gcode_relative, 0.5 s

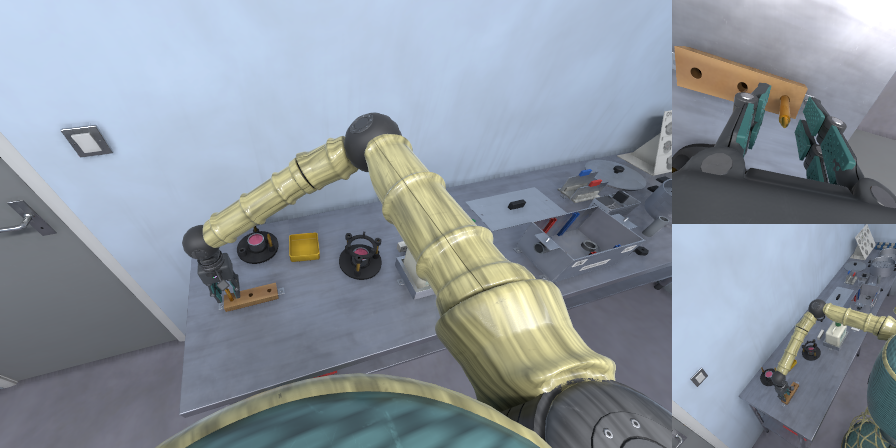R 680 131 76, 0 -1 -100, 4 100 -1, 42. Base. Head -20 46. Camera 127 -28 848, 66 -23 -71, -34 -94 0

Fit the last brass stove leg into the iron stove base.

G91 G1 X-0.1 Y-0.3 Z-7.3
